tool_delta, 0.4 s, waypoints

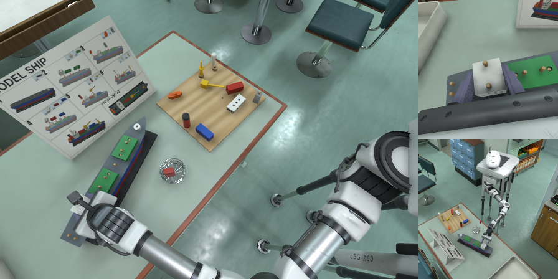R -353 660 79, -72 64 27, 35 0 94, 50. Base. Camera 1625, 3 91 42, 100 -3 0

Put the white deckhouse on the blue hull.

R499500501500499500515 B500500500
